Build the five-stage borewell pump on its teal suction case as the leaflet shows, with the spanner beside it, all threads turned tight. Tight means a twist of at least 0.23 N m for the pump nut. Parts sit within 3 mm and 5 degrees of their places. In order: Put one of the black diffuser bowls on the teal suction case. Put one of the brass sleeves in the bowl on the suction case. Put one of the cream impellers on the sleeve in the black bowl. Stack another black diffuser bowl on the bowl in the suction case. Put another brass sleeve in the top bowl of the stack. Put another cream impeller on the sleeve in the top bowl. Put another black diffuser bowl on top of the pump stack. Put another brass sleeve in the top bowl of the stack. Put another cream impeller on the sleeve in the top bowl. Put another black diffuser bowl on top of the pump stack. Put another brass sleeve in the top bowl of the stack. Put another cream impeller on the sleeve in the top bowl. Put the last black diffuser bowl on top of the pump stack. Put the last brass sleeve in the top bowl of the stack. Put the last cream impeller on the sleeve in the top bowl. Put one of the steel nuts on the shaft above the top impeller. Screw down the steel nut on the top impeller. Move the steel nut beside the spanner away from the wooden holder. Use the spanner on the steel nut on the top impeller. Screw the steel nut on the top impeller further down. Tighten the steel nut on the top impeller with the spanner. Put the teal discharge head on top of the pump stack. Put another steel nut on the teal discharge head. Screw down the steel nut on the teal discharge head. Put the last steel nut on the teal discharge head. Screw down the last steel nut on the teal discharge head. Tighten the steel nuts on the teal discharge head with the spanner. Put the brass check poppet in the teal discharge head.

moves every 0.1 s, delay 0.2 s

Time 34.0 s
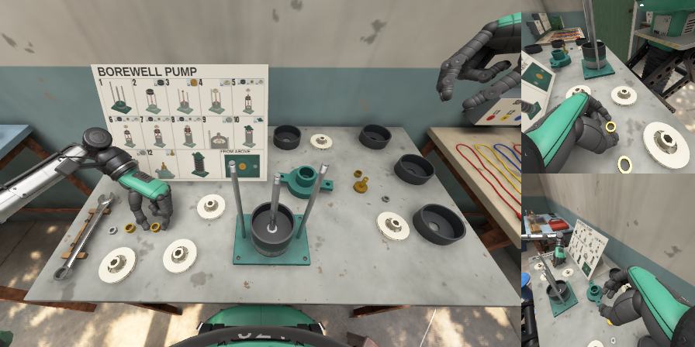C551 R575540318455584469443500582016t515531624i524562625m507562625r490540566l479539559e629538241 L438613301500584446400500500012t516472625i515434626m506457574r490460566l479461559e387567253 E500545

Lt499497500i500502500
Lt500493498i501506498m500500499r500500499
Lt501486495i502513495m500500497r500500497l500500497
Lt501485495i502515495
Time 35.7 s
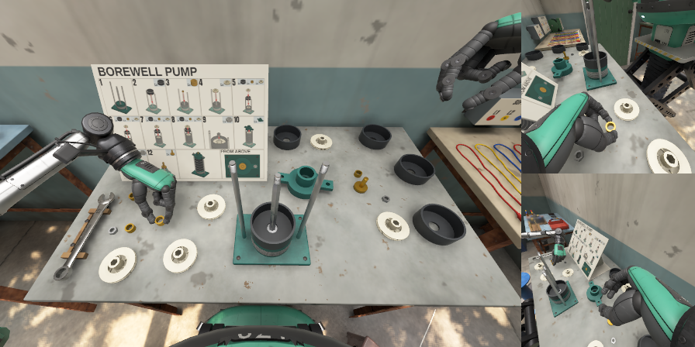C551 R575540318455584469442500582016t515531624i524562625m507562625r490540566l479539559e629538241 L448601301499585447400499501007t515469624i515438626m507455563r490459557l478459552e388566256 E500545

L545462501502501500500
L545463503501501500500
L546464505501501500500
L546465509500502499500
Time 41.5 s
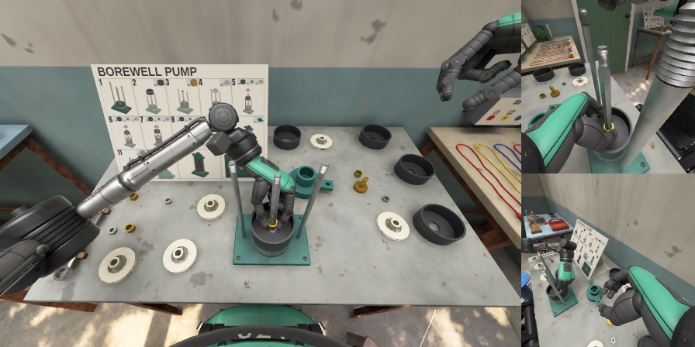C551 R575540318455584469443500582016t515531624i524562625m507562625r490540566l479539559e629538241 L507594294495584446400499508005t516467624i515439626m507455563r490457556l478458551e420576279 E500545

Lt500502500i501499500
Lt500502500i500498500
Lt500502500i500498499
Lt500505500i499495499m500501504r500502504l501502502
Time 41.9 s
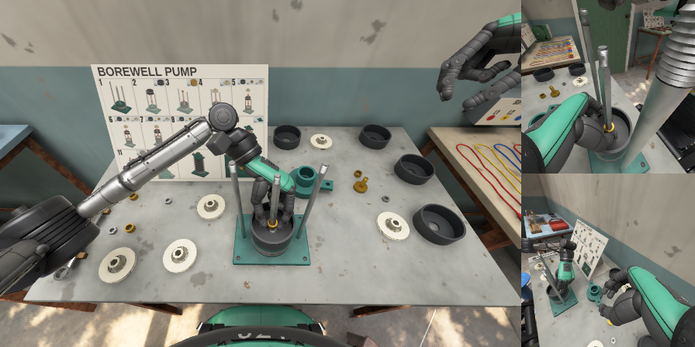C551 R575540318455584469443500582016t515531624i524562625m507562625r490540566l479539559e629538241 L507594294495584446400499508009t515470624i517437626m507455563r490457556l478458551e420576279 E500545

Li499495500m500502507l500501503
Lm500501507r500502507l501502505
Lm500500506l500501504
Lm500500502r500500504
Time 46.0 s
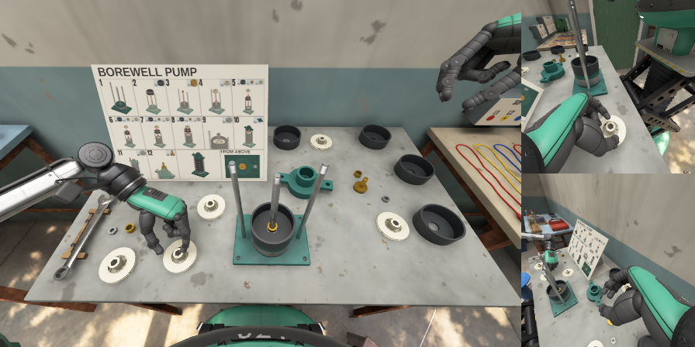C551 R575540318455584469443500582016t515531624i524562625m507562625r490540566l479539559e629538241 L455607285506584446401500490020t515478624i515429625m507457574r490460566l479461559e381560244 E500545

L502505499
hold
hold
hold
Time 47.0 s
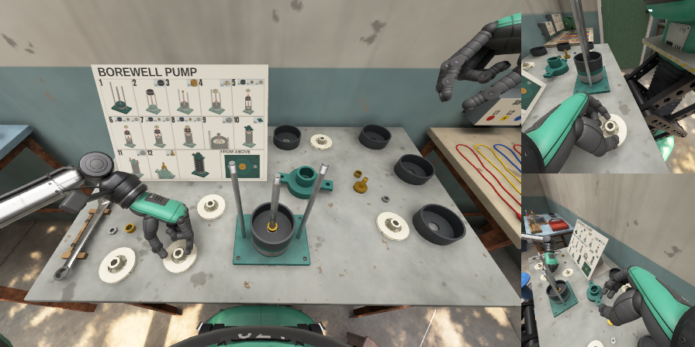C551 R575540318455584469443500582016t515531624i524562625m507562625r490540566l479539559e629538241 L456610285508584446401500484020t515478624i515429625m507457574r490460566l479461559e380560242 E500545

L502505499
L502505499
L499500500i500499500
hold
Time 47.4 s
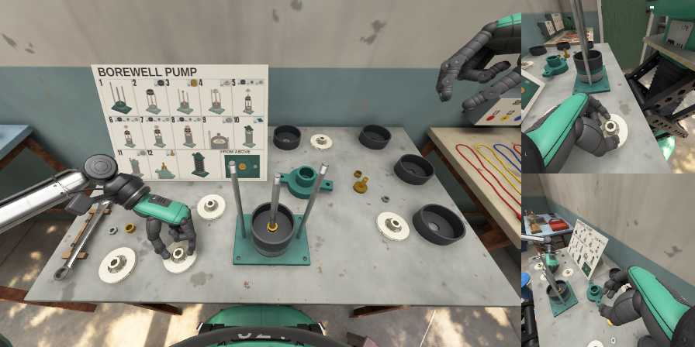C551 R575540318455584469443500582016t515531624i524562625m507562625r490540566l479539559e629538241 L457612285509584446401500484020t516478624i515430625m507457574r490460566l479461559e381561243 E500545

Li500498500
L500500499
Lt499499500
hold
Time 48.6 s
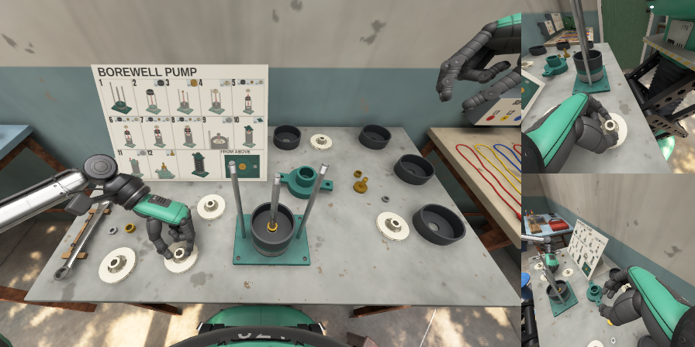C551 R575540318455584469443500582016t515531624i524562625m507562625r490540566l479539559e629538241 L456612285508584446401500484011t516471624i515435626m507457574r490460566l479461559e381561243 E500545

Lt499496500
Lt499496500
Lt499496500
Lt499496500
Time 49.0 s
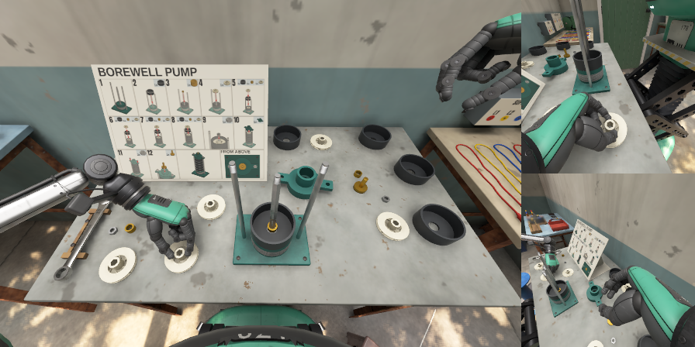C551 R575540318455584469443500582016t515531624i524562625m507562625r490540566l479539559e629538241 L456612285508584446401500484008t516468624i515433625m507457574r490460566l479461559e381561243 E500545

Lt499496500
Lt499495500
Lt499499499i500502499
Lt500492497i501511498m500500499r500500498l500499499
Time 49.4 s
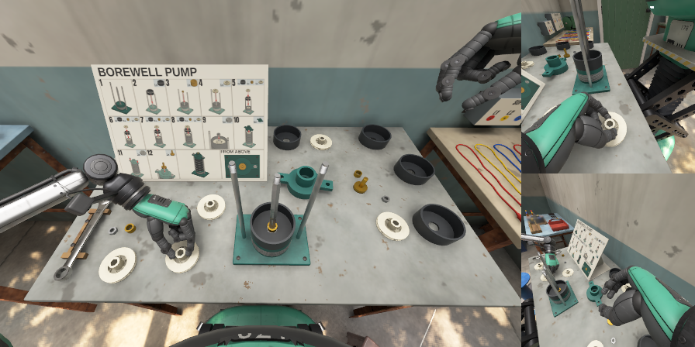C551 R575540318455584469443500582016t515531624i524562625m507562625r490540566l479539559e629538241 L456612285508584446401500484005t516464625i515431626m507457574r490460566l479461559e381561243 E500545

Lt500484494i502518495m500500497r500500497l500500498
Lt501481493i502520494r500500497l501500497
Lt501487496i502512497m500500497r500500497l501500497
Lt501491497i502509498m500500497r500500497
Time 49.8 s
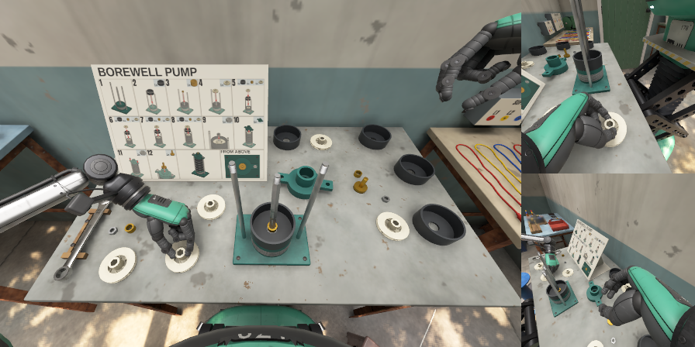C551 R575540318455584469443500582016t515531624i524562625m507562625r490540566l479539559e629538241 L456612285508584446401500484003t516463624i515434625m507457572r490460564l479461558e381561243 E500545

Lm500500497r500500497l500500498
Lm500500497r500500497l500500498
Lm500500497l500500498
L500496500m500500497r500499497l500499498
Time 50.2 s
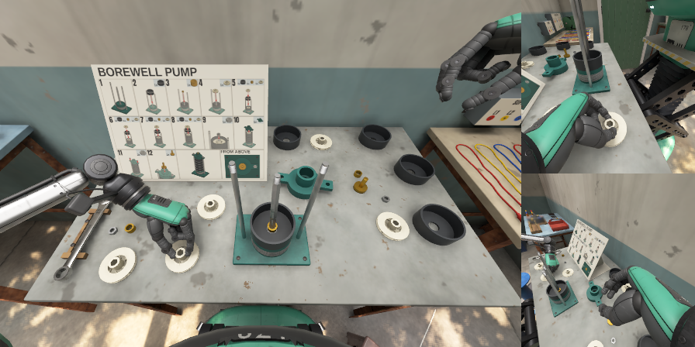C551 R575540318455584469443500582016t515531624i524562625m507562625r490540566l479539559e629538241 L456612285508584446401500484003t516463624i516433625m507457568r490460561l479461555e381561243 E500545

L501488502
L505478506m500499498l500499499
L512468513499501500500m500499498r499499499l500499499
L518461520498501500500
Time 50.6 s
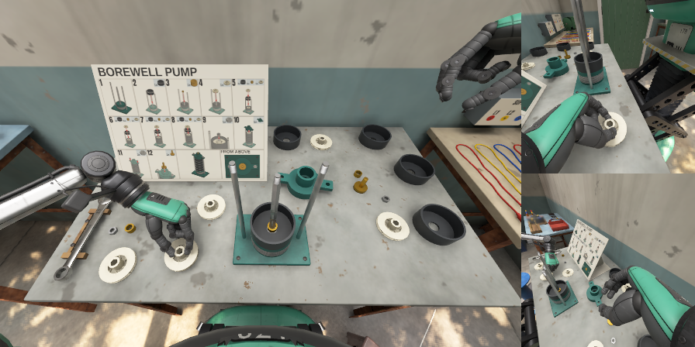C551 R575540318455584469443500582016t515531624i524562625m507562625r490540566l479539559e629538241 L457609285508584446401500484003t516463624i516433625m507457565r491459558l479460552e381560243 E500545

L522457525498501500500
L523455527498501500500m500499499r500499499l500499499
L524453527498502500500
L524453526498502500500
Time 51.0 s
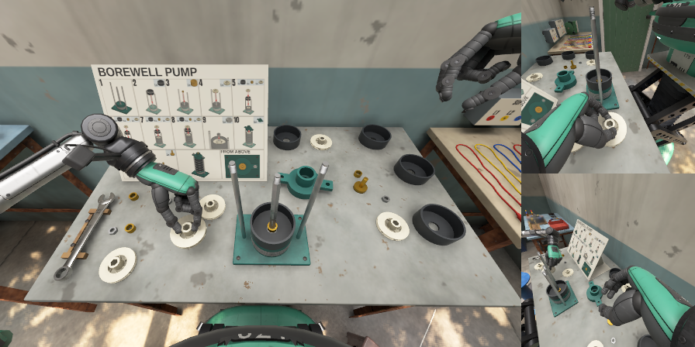C551 R575540318455584469443500582016t515531624i524562625m507562625r490540566l479539559e629538241 L464593294508583444401499485004t516463624i516433625m507456563r490458557l478459551e385564252 E500545

L524453524498501499500
L524452522498501499500
L525451520499502500500
L525450517500503500500e528480537
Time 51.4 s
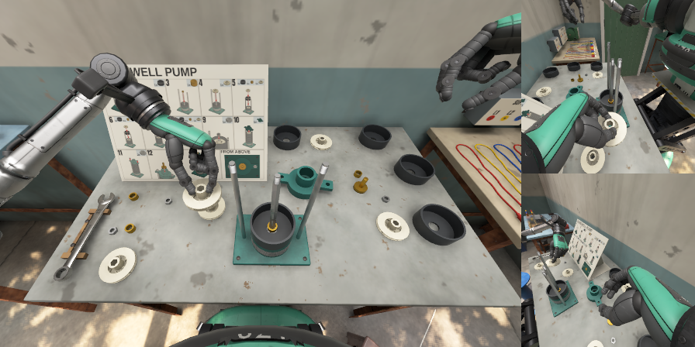C551 R575540318455584469442500582016t515531624i524562625m507562625r490540566l479539559e629538241 L474573304507581442401500487004t516463624i516433625m507455562r490458556l478458551e396565268 E500545

L526450514501503500500
L526449510502503500500
L529450506503504500500
L532457498503505500500
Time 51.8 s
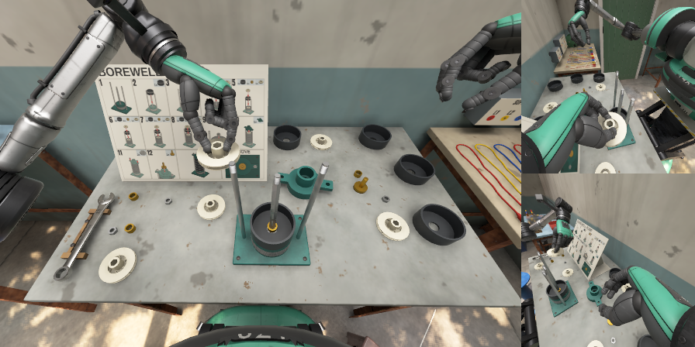C551 R575540318455584469442500582016t515531624i524562625m507562625r490540566l479539559e629538241 L485550311504581442400500492004t516463624i516433625m507455562r490458556l478458551e411556287 E500545

L537475486502505500500
L538496476502504500500t501491497r500499499
L532514471501503500500
L523521473501502499500i501510497
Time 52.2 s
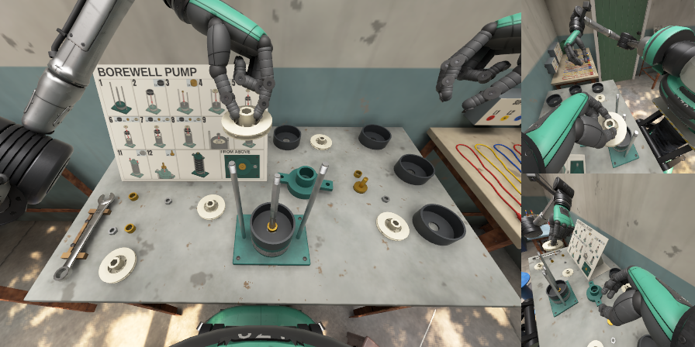C551 R575540318455584469442500582016t515531624i524562625m507562625r490540566l479539559e629538241 L497539308500583444400499498004t516463624i516433625m507455562r490458556l478458551e420549294 E500545

L513519478t501488496i501512497
L506512485t502486495i502514496e495507496
L502506491500500500500t501491497i501509498
L501502495
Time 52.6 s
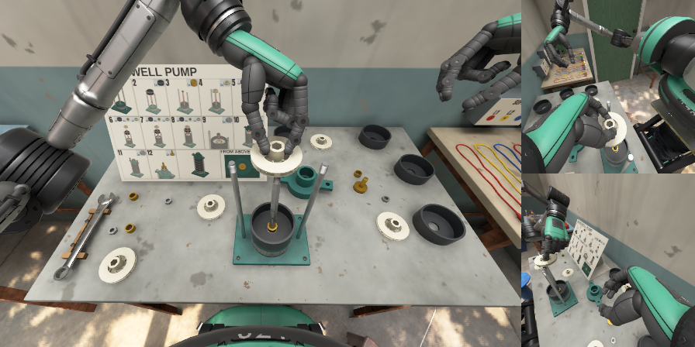C551 R575540318455584469442500582016t515531624i524562625m507562625r490540566l479539559e629538241 L506547298499584446400500501004t516463624i515434625m507455562r490457556l478458551e423555293 E500545

L501501497
hold
hold
L499500500
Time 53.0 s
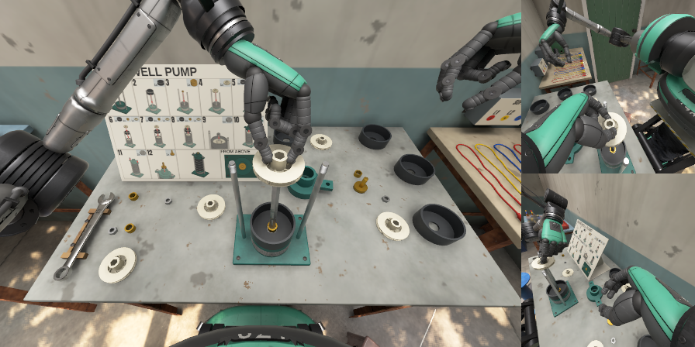C551 R575540318455584469443500582016t515531624i524562625m507562625r490540566l479539559e629538241 L507547296499584446400500501004t516463624i515433625m507455562r490457556l478458551e422555293 E500545

hold
hold
L500500499
L500501497
L499502496
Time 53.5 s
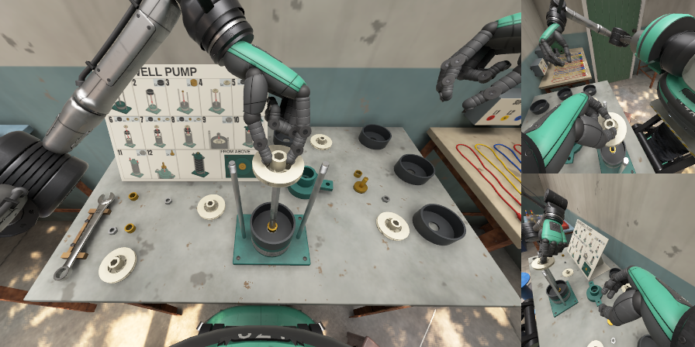C551 R575540318455584469443500582016t515531624i524562625m507562625r490540566l479539559e629538241 L506548296499584445400500501004t516463624i515433625m507455562r490457555l478458551e422555292 E500545

L499503496500501500500
L499504497
L499505498
L500505499
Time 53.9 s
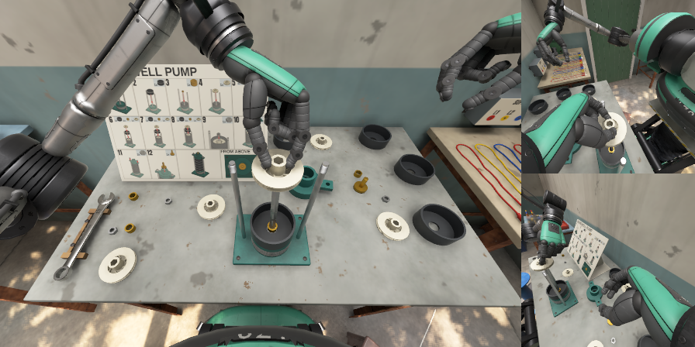C551 R575540318455584469443500582016t515531624i524562625m507562625r490540566l479539559e629538241 L506549295499584445400500502004t516463624i515433625m507455562r490457555l478458551e421556292 E500545

L500505499
L500505500
L499505500
L500505500
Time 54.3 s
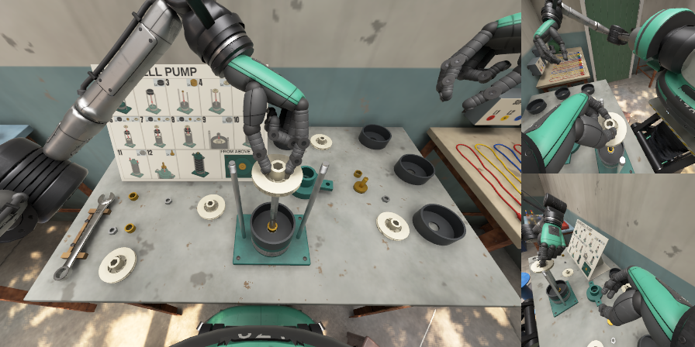C551 R575540318455584469443500582016t515531624i524562625m507562625r490540566l479539559e629538241 L506551295499584445400500502004t516463624i515433625m507455562r490457555l478458551e421557291 E500545

L500504499
L500504500
L500505500
L500505500
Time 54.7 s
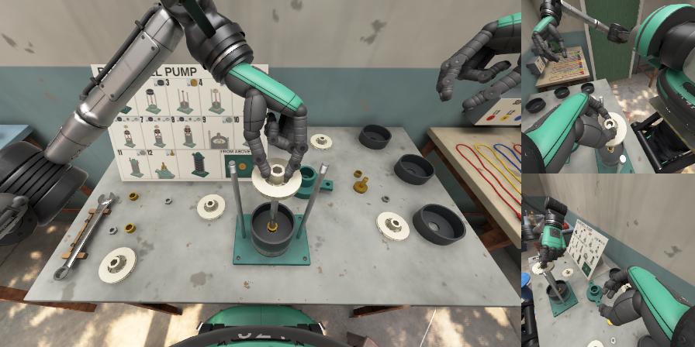C551 R575540318455584469443500582016t515531624i524562625m507562625r490540566l479539559e629538241 L506553294499584445400500502004t516463624i515433625m507455562r490457555l478458551e420558291 E500545

hold
hold
hold
L500508499
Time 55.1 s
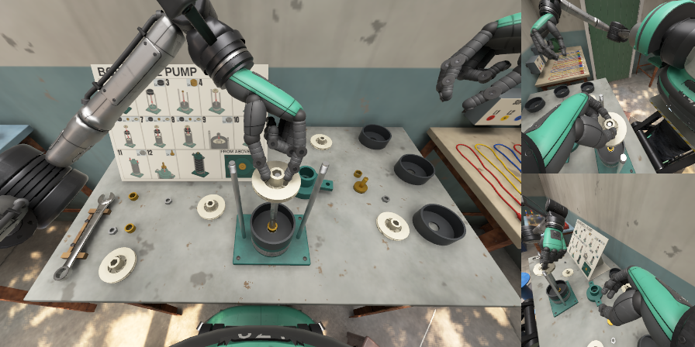C551 R575540318455584469443500582016t515531624i524562625m507562625r490540566l479539559e629538241 L506555295499584445400500502004t516463624i515433625m507455562r490457555l478458551e420559290 E500545

L500518499
L499528500
L499532500
L499534500
L499534500t502490497i502512497
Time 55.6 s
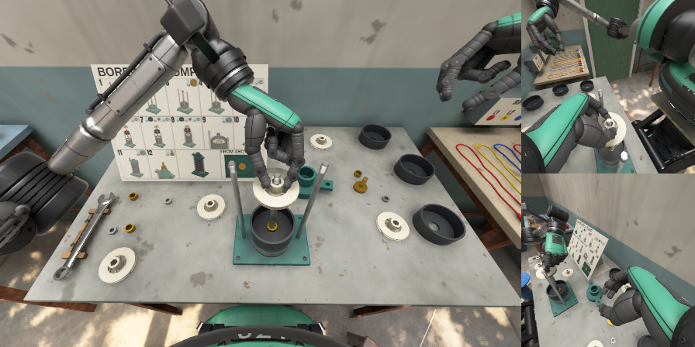C551 R575540318455584469443500582016t515531624i524562625m507562625r490540566l479539559e629538241 L506561295499584445400500502004t515463624i515433625m507455562r490457555l478458551e419562288 E500545

L499535499t502492498i501510498
L499535499t502491497i501511497
L499535499t502489496i501513496
L499534499t502487495i502516495
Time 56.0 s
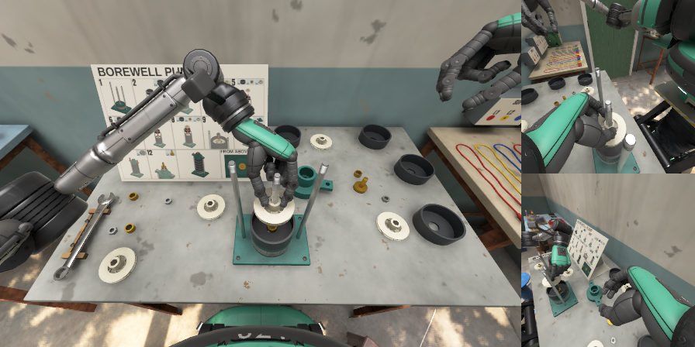C551 R575540318455584469443500582016t515531624i524562625m507562625r490540566l479539559e629538241 L506577295499584445400500502004t515463624i515433626m507455562r490457555l478458551e416570283 E500545

L499529499t503486495i503518495
L499522500t503484494i503520494
L499513500t504482493i504521493
hold
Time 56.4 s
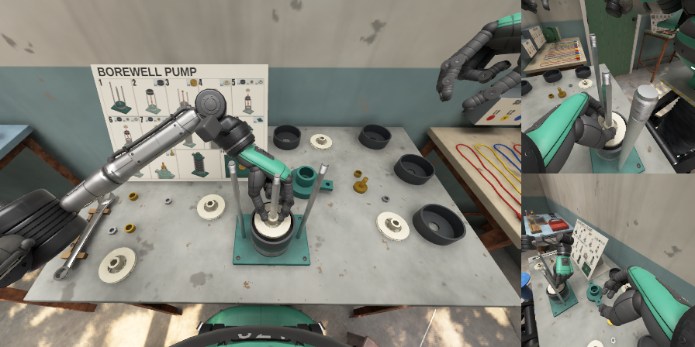C551 R575540318455584469443500582016t515531624i524562625m507562625r490540566l479539559e629538241 L506590295499584445400500502003t515462624i515433625m507455562r490457555l478458551e416574279 E500545

hold
L499499499
Lt502486495i501516495
Lt500495499i500506499
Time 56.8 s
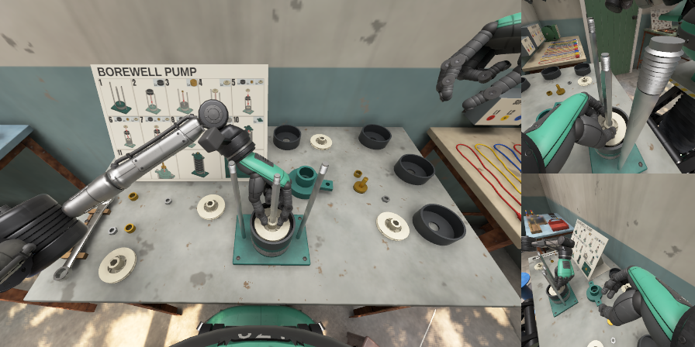C551 R575540318455584469443500582016t515531624i524562625m507562625r490540566l479539559e629538241 L506592295499584445400500502003t516462624i516433625m507455562r490457555l478458551e416574279 E500545

Lt500501500i500499500
Lt501501500i501499500
Lt501502500i501499500
Lt501503500i501499500
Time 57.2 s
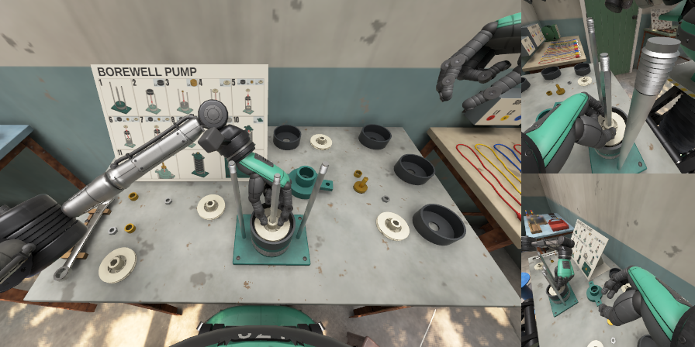C551 R575540318455584469443500582016t515531624i524562625m507562625r490540566l479539559e629538241 L506592295499584445400500502005t515463624i515431626m507455562r490457555l478458551e416574279 E500545

Lt500504500i500497500
Li500497500
Lt500505500i500499500m500501503r500501502l500501501
Lt500507501i500501500m500501506r500502506l501502505
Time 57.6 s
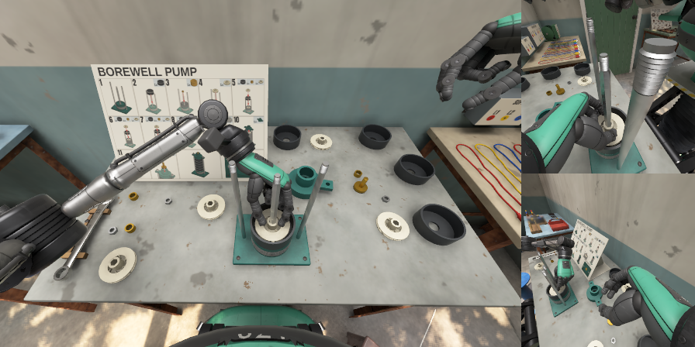C551 R575540318455584469443500582016t515531624i524562625m507562625r490540566l479539559e629538241 L506592294498584445400499502010t515467624i516428626m507455562r490457555l478458551e416574279 E500545

Li499503500r500501504l500501504
Lt500504500i499503500m499500506r500503504l501502504
Lm499500505r500502504l500501504
Lm500500502l501501504
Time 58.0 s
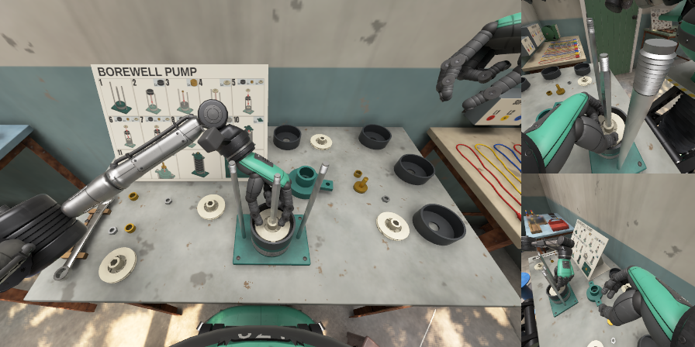C551 R575540318455584469443500582016t515531624i524562625m507562625r490540566l479539559e629538241 L506592295499584445400499502016t515473625i515429626m507456568r490459560l478460555e416574279 E500545

Lt500501500m500500502l500500502
R500500501t500497500i500503500m500503500 L500498500r500499501l500500501
R501502509500499500500t500495500i500505500m500505500 L500490501m500500502r500499501
R501506519499497501500 L500480504r500499501e500490507
R503519523499493501500 L497472513500499500500m500500501
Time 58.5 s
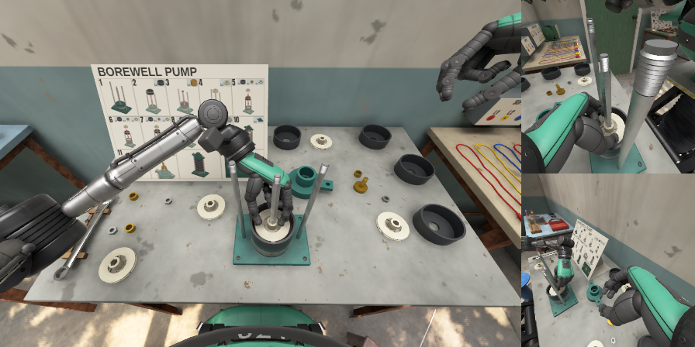C551 R576540318455584469442500582020t515529624i524564625m507564625r490540566l479539559e629539243 L506591295498584445400499502017t515475624i515430626m506456573r490460564l478461559e416574279 E500545

R507532520499490501500 L491469522500498500500r500500501
R512541500499491501500 L476470521501492500500m500500501l501500501
R515543481500493500500 L460471516502485500500
R517544471501494499500 L449472510503482500500
